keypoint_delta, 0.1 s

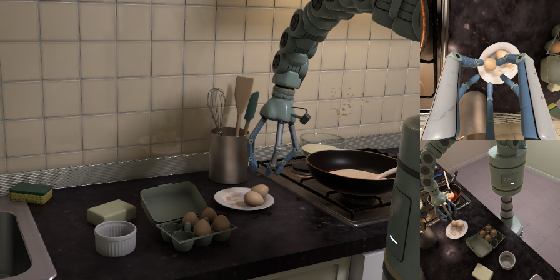R 166 445 1377, -18 98 -9, -97 -16 19, 53, tips 0 -33 192, 31 -10 192, 19 26 192, -19 26 192, -31 -10 192. Camera 541, 1 26 97, 100 -4 0

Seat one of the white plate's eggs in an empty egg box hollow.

R504514500486499497499497499t500501500i499500500m499499500r501499500l501500500
